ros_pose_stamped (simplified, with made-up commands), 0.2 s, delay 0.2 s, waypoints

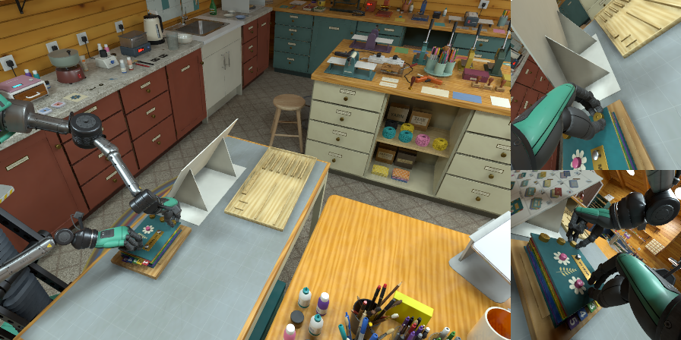R 482 78 81, 39 19 -90, 80 43 43, 2, tips 15 39 124, 23 56 126, 6 56 126, -10 40 66, -21 39 60. L 566 214 78, 1 1 -100, -14 -99 -1, 11, tips 18 -34 124, 24 -59 125, 6 -61 124, -10 -41 57, -22 -41 51. Base. Camera 991 -572 977, -12 78 -61, 99 16 1
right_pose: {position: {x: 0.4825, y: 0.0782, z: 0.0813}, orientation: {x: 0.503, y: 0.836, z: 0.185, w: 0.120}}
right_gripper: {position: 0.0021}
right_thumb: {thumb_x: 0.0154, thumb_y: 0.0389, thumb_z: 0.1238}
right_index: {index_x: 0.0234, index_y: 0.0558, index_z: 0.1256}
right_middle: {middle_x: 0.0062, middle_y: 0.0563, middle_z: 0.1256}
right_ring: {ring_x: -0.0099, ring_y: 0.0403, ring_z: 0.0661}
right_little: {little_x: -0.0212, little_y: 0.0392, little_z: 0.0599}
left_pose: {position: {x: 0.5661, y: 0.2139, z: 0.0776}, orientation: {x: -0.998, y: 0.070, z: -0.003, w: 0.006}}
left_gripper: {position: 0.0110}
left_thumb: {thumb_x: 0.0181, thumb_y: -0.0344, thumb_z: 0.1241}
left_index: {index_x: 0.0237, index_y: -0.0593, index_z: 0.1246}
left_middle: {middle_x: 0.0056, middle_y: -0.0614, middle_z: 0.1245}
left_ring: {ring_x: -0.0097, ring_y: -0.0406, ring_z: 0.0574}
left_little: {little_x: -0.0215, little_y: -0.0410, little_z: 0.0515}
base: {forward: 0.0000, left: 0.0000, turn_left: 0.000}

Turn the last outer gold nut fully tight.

right_pose: {position: {x: 0.4820, y: 0.0770, z: 0.0729}, orientation: {x: 0.509, y: 0.834, z: 0.176, w: 0.120}}
right_gripper: {position: 0.0189}
right_thumb: {thumb_x: 0.0149, thumb_y: 0.0226, thumb_z: 0.1269}
right_index: {index_x: 0.0234, index_y: 0.0551, index_z: 0.1255}
right_middle: {middle_x: 0.0062, middle_y: 0.0555, middle_z: 0.1255}
right_ring: {ring_x: -0.0100, ring_y: 0.0406, ring_z: 0.0657}
right_little: {little_x: -0.0210, little_y: 0.0384, little_z: 0.0587}
left_pose: {position: {x: 0.5666, y: 0.2155, z: 0.0729}, orientation: {x: -0.957, y: 0.290, z: -0.004, w: 0.006}}
left_gripper: {position: 0.0001}
left_thumb: {thumb_x: 0.0145, thumb_y: -0.0552, thumb_z: 0.1158}
left_index: {index_x: 0.0217, index_y: -0.0512, index_z: 0.1218}
left_middle: {middle_x: 0.0055, middle_y: -0.0527, middle_z: 0.1212}
left_ring: {ring_x: -0.0101, ring_y: -0.0431, ring_z: 0.0558}
left_little: {little_x: -0.0210, little_y: -0.0406, little_z: 0.0517}
base: {forward: 0.0001, left: -0.0007, turn_left: 0.000}
